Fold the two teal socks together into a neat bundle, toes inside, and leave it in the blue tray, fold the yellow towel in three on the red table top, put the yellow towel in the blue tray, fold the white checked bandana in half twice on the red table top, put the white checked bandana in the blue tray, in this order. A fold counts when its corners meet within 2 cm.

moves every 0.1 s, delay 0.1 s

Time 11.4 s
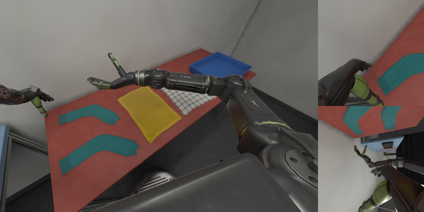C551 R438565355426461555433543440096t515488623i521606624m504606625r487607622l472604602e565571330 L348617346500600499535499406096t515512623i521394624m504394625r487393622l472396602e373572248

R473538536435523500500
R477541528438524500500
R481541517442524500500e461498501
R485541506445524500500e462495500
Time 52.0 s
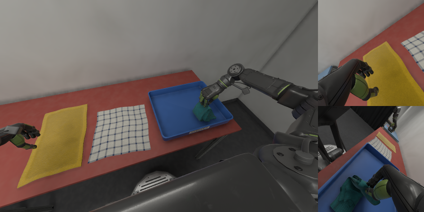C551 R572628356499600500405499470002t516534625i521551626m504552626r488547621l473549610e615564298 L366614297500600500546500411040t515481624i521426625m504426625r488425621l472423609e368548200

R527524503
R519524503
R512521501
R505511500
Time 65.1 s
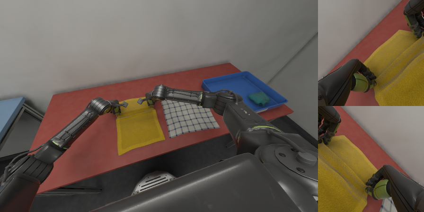C551 R484642368501600499453501588000t516537625i522552626m504551626r488547622l472549609e570584323 L434641353500600499514499401000t516462625i523447626m504448627r488453622l472451610e396598263

R508460471 L511461472
R510465466499500499500e515486501 L512465468
R511471464e514487500 L513470465
R511476464 L512475465
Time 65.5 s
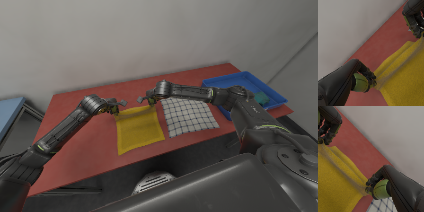C551 R488627355501600499453501588000t516537625i522552626m504551626r488547622l472549609e577579324 L439626340499600499514499401000t516462625i523447626m504448627r488453622l472451610e391596260

R510481467 L511481468
R508485473 L509485473e495497497
R505491483 L506491483499500500500e497497500
hold
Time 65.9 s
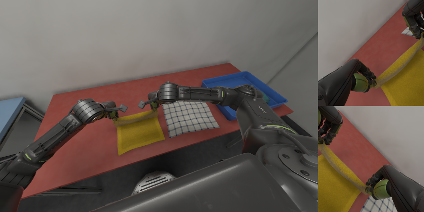C551 R492620344501600499453501588000t516537625i522552626m504551626r488547622l472549609e580577323 L443619329499600499514499401000t516462625i523447626m504448627r488453622l472451610e389595259

hold
L500499500
hold
hold
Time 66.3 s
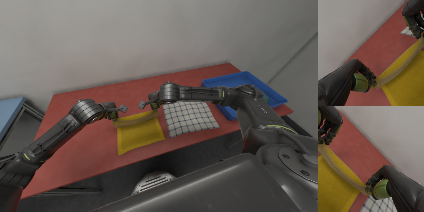C551 R492620344501600499453502588000t516537625i522552626m504551626r488547622l472549609e580577323 L443619329500600498514498401000t516462625i523447626m504448627r488453622l472451610e389595258

hold
L501498499
R500499499
L501499499
hold
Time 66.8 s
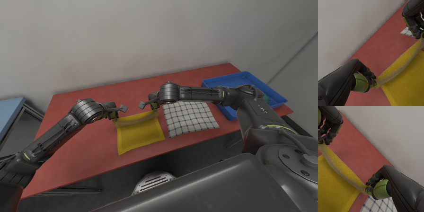C551 R492620344501600499453502588000t516537625i522552626m504551626r488547622l472549609e580577323 L443619329500600498514498401000t516462625i523447626m504448627r488453622l472451610e389595259

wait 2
R504503485 L503503486
R508508472 L506507472
R510511464500500501500 L508511463
R511514462e509509491 L509514461501500499500
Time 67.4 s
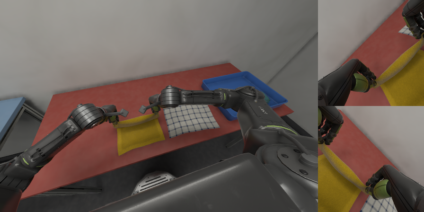C551 R494623336501600499453501588000t516537625i522552626m504551626r488547622l472549609e583580320 L445621321500600498514498401000t516462625i523447626m504448627r488453622l472451610e388597253

R511521465 L508520465
R508527469 L507526470
R506531476 L505531476
R505532482 L503533482e499507479
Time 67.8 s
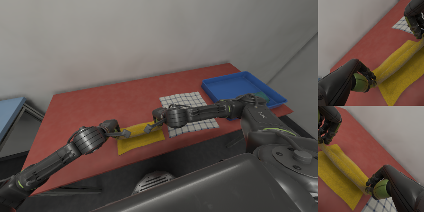C551 R498633322500600499453501588000t516537625i522552626m504551626r488547622l472549609e586587316 L448632307501600499514499401000t516462625i523447626m504448627r488453622l472451610e387602242

R504529489 L502529489e499504485
R502522495 L501522494
R501512498 L500512497
hold
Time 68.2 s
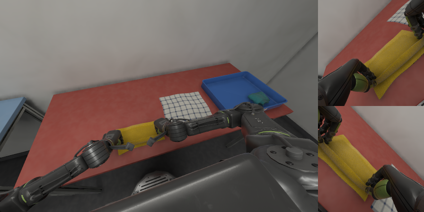C551 R499644318500600499453501588000t516537625i522552626m504551626r488547622l472549609e587592312 L449643303501600499514499401000t516462625i523448626m504448627r488453622l472451610e387604237

hold
hold
R501500498t501517494i498490496m500497498r499503500l500502500 L500499498t501482493i497511496m500504497r500497501l500498500
R501499497t500503498i499503500m500507500r499508500l498510501 L501499497t500497497i498497500m499494499r500491500l498491501
R501499496t499488500i499517501m500519500r498526502l499522501 L501499496t500513499i499483500m500482499r498474502l499479501
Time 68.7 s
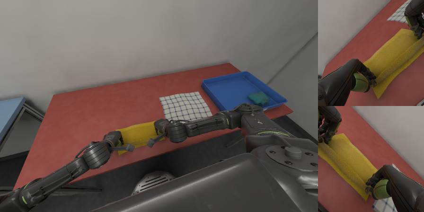C551 R499645317500600499453501588001t516537625i522553626m504553626r487550621l472552610e587592312 L449643303501600499514499401000t515462625i521448626m504447626r488450622l472448610e387604237

R501499497t499482500i499521500m501517500r499527501l500522500 L501499496t500518499i500477500m500484499r500475500l500477500
R501499497t499481500i499521499m500515499r501517499 L501499497t500519500i500479497m500485500l501485499
R501499496t500491499i499510498m500508499r502506498l501508499 L502499497t500510500i500489498m500492500l501493499
R501498496t500497500i500502499m500505500l501504499 L502498497t500503500i500498499l501495499
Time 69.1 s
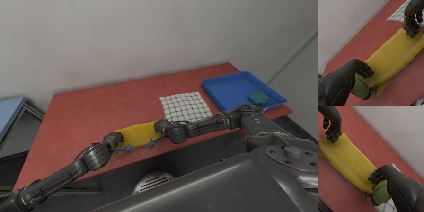C551 R500645316500600499453501588040t515519624i521576626m504572625r487574622l471574610e587592312 L449643302500600499514499401040t515481624i521425625m504427625r487426622l471427610e387604237

R501498497 L501498497500500501500
R501498497 L501498496
R501497498500500499500t500501500 L501496498
R498486505499500499500 L499486506498500500500
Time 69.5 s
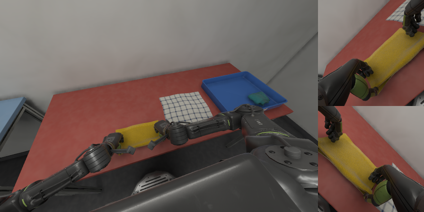C551 R500644315501600499453502588040t515519625i521574625m504574625r488575621l472577609e587592312 L449643301500600499515499401040t515481624i521425625m504426625r488425622l472423609e387605237

R494476515498500499500e493485514 L495476516497500499500
R490480528497500498500 L490480528496500499500
R488488537496500498500 L488489537496500500500
R489494534497500499500 L489495534497500500500
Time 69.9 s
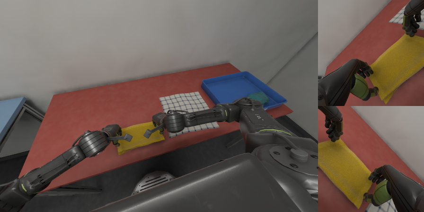C551 R496637326504600494453507588040t515519624i521574625m504574625r488575621l472577609e583586318 L446635312500600493514493401040t515481624i521426625m504426625r488425622l472423609e388601246

R492496525499500499500 L492497524498500499500
R496497511 L496497511
R499498502500500500500
L500499499
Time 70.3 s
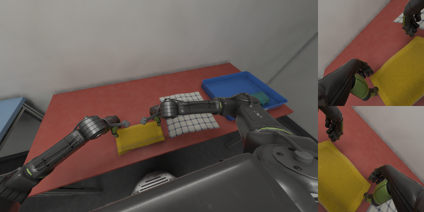C551 R494636333505600492453509588040t515519624i521574625m504574625r488575621l472577609e581585319 L444634318501600491514491401040t515481624i521426625m504426625r488425622l472423609e388600249

hold
hold
hold
R501500499
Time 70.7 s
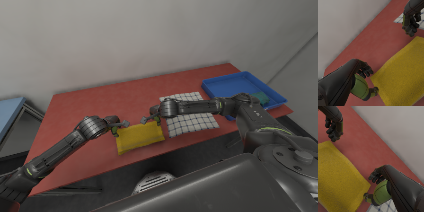C551 R494636333504600492453509588040t515519624i521574625m504574625r488575621l472577609e581585319 L444635319501600491514491401040t515481624i521426625m504426625r488425622l472423609e388600249

R501500499 L500500499
hold
hold
hold
R500504501 L499504502
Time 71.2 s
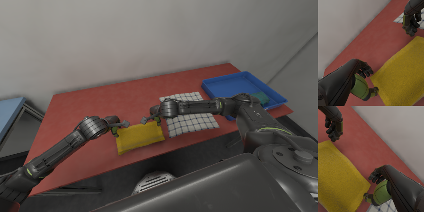C551 R494636333504600492453509588040t515519624i521574625m504574625r488575621l472577609e581585319 L444635319501600491514491401040t515481624i521426625m504426625r488425622l472423609e388600249

R498511505500502500500 L498511507500502500500
R496518507 L498518510500503500500
R495521506499502500500 L497521510500502500500
R496519504 L498519507500501500500
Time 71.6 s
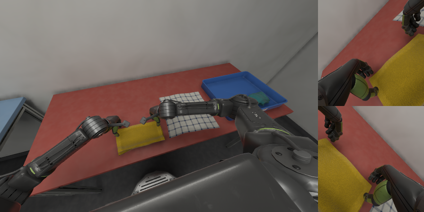C551 R493642336504600492455509589040t515519624i521574625m504574625r488575621l472577609e579588318 L443641322501600491512491401040t515481624i521426625m504426625r488425622l472423609e389602249

R499516502500501500500 L499516503500501500500
R500511500 L500511500
R500506499 L500506499
R500503498 L500503499
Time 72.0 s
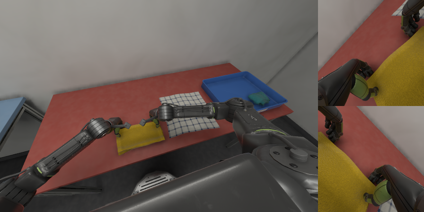C551 R492648337504600491456510589040t515519624i521574625m504574625r488575621l472577609e578590317 L442647324501600490511490401040t515481624i521426625m504426625r488425622l472423609e390603248

R501503499
R501502499t501500500 L500502499
R501502499
hold
L500502498
Rt502501500
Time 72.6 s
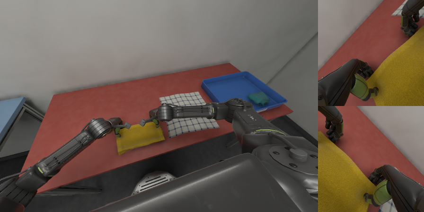C551 R492649337504600491456510589040t515519624i521574625m504574625r488575621l472577609e578591318 L442648324501600490511490401040t515481624i521426625m504426625r488425622l472423609e390603249

Lt501499500
hold
Rt501505500i500495500m500495500r500496500l500494500 Lt501495500i500504500m500505500r500506500l500505500
hold
Ri500495500m500495500r500496500l500494500 Li500504500m500505500r500506500l500505500
Ri500495500m500495500r500496500l500495500 Li500504500m500505500r500506500l500505500
Rt501505500i500495500m500495500r500496500l500495500 Lt500495500m500505500r500506500l500505500
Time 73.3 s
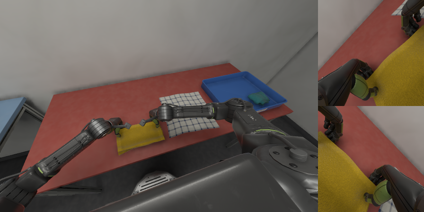C551 R492649337504599491456510589034t514520624i521569625m504569625r488571621l472570609e578591318 L442648324501600490511490401034t515480624i521430625m504431625r488432622l472428609e390603249

Rt501500500i500495500m500495500r500496500l500495500 Lt501500500i500504500m500505500r500506500l500505500
Ri500494500m500495500r500496500l500495500 Li500504500m500505500r500506500l500505500
Ri500494500m500495500r500496500l501495500 Lm500505500r500506500l500505500
Ri500494500m500494500r500496500l501495500 Li500504500m500505500r500506500l501505500
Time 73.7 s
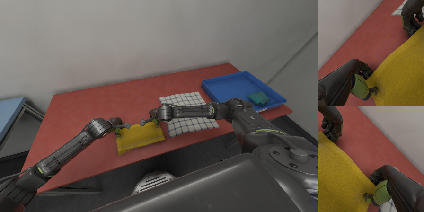C551 R492649337504599491456510589029t514519624i521563626m504563626r488565621l472564609e578591318 L442648324501600490511490401029t515481624i521435625m504437625r488439622l472435609e390603249

Ri500494500m500494500r500496500l500495500 Lt500499500i500504500m500505500r500506499l501505500
Ri500493499m500494499r500496500l500496500 Li500504500m500505500r500506499l500505500
Ri500493499m500494499r500496500l500496500 Li500504500m500505500r500506500l500505500
Ri500493499m500494499r500496500l500495500 Li500504500m500505500r500505500l500505500
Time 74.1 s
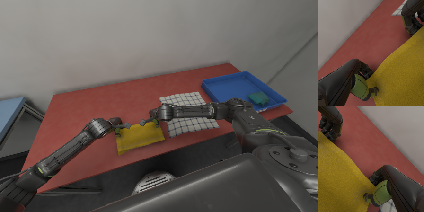C551 R492649337504600491456510589022t514519624i521556626m504557625r488560621l472558609e578591318 L442648324501600490511490401024t515481624i521439625m504443626r487447621l472441609e390603249

Rm500495500r500496500 Li500504500m500506499r500505500l500505500
Ri500494499m500495500r500496500l500495500 Li500505500m500506499l500505500
Ri500494499m500495500r500496500l500495500 Li500505500m500506499l500505500
Rm500495500r500496500 Li500505500m500506500l500504500
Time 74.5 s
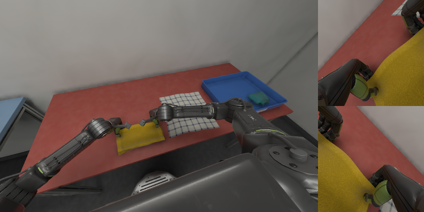C551 R492649337504600491456510589018t514518624i522551626m504551626r488555621l472552609e578591318 L442648324501600490511490401020t515481624i521444626m504449626r487452622l472447609e390603248

Rt501512499i499496499m500499499r500492500 Li500506499
Rt501520497i498493497m500497498 Li500506499
Rt502526495i498490496m500495497 Li500506499
Ri499490496 L499503498
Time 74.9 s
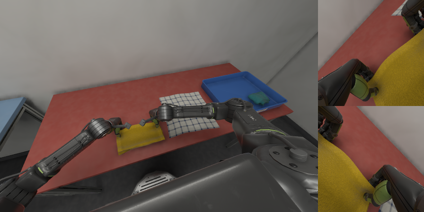C551 R492649337504600491456510589010t514523624i521548625m504548625r488548622l472549609e578591318 L442648324501600491511491401015t515482624i521449625m504453626r487453622l472451609e390603249

R502502500t502522495m501494498 Lt501489499i500502499
R502502500i499490496 Lt501482498i499504498m500503498
Rt502522494 Lt502476496i499507497m501505497
Rt502523494 Lt502476495i499507497
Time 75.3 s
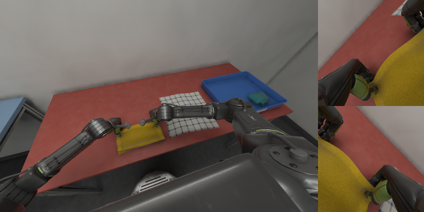C551 R492648337504600491456510589007t514525625i521547625m504547625r488547621l472549609e578591318 L442648324501600490510490401007t515477624i521455624m504454625r487453622l472451609e390603249

L499503499
Lt502479494i499507497
Lt502479494
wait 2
R502489496501500500500 L501489495501500501500
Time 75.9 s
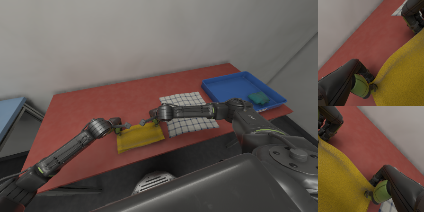C551 R492648337504600491456510589006t514526625i520547625m504547626r488547621l472549609e578591318 L442648324501600490510490401004t515474624i520455624m505454625r487453622l472451609e390603249

R503474491 L502473491
R503460488502500501500 L503460489502500501500
R503452487502500501500 L505452488502500500500
R503450488502500500500e499480511 L505449489502500500500
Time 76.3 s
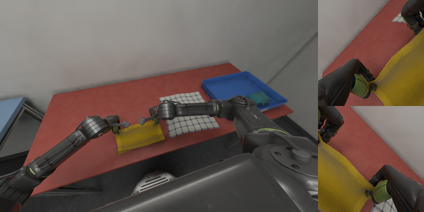C551 R493633332503600493456507589005t514528625i520547625m504547626r488547621l472549609e580586319 L444632320500600493511493401003t515473624i520455624m505454625r487453622l472451609e388600250

R502449491502500500500 L504448492502500500500
R505449497502500501500 L506449498502500500500e501483525
R510452503 L511452503502500501500e507483532
R521460510501500500500 L523460510e514480541
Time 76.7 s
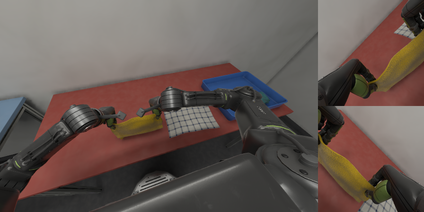C551 R495612332502600496456504590005t514528625i520547625m504547626r488547621l472549609e581576323 L447611319500600496511496401003t515472624i520455624m505454625r487453622l472451609e389593260

R533469516502499500500 L534469515501500500500e518472546
R541479521 L541479519501499500500e520466546
R544486522 L544486521e524463543
R544489523500500501500 L545490522e530470538
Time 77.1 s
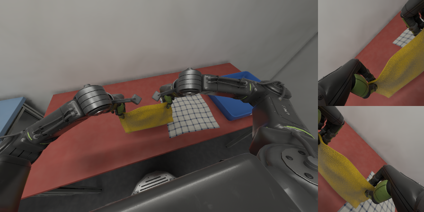C551 R511602340502600498455503589005t514528625i520547625m504547626r488547621l472549609e597567315 L463601327499600497511497401003t515472624i520454624m505454625r487453622l472451609e398579280

R544491523 L544491521501499499500e537482532
R543491523501499500500 L544492521e537483528
R542491523 L542492520e536472526
R539492521501500500500 L539492519501500500500e532472521
